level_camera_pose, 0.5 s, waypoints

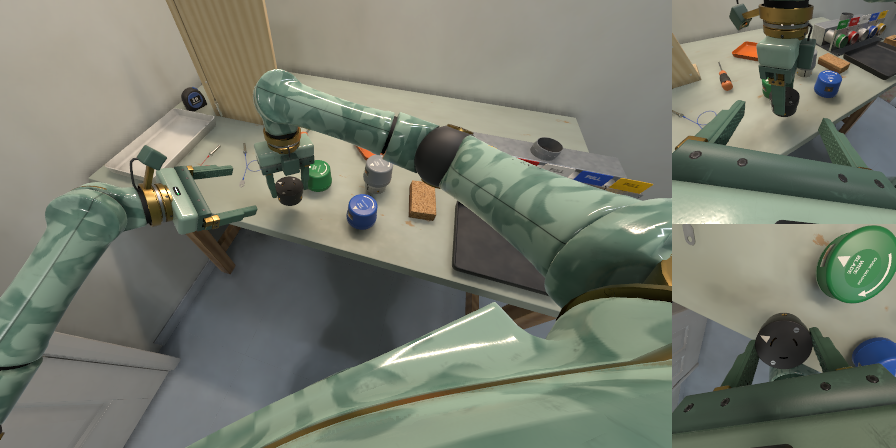R -110 433 396, -6 100 -5, 91 8 41, 65. L -194 366 328, 70 41 58, 55 20 -81, 97. Camera 519, 0 83 56, 100 0 0
R473608349494600495591508541065 L451592332570541558555520419097

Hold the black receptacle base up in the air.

R465591349481597485586524545055 L449591337574527562564501423090
